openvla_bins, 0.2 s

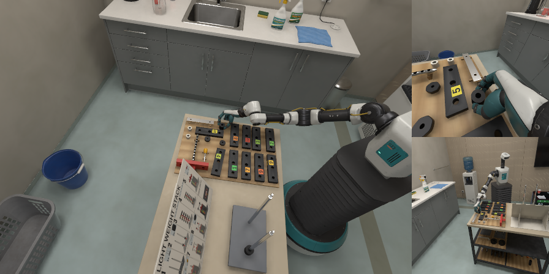R 102 -73 1331, -45 78 44, -68 -62 40, 28, tips 15 24 124, 24 67 126, 6 68 125, -10 42 57, -22 41 52. Base. Camera 1048, 7 -59 -80

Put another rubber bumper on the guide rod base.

130 119 116 128 128 128 36 128 128 128 128 128 128 128 128 128 128 128 128 128 129 127 128 128 128
